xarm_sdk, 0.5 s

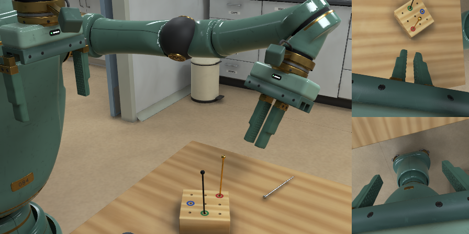R 407 -66 209, 0 0 -100, 0 -100 0, 110. L 659 140 120, -20 -44 -88, -95 32 6, 14. Camera 876 -425 430, -51 75 -41, 83 55 -2
right.set_servo_cartesian([406.7, -66.4, 209.2, 180.0, 0.1, 0.0])
right.set_gripper_position(850)
left.set_servo_cartesian([659.3, 140.0, 120.0, 176.0, -28.5, -106.6])
left.set_gripper_position(108)

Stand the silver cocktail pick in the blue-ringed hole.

right.set_servo_cartesian([406.5, -66.4, 209.5, 180.0, 0.1, 0.0])
left.set_servo_cartesian([673.6, 166.1, 124.2, 176.1, -7.4, -105.4])
left.set_gripper_position(162)
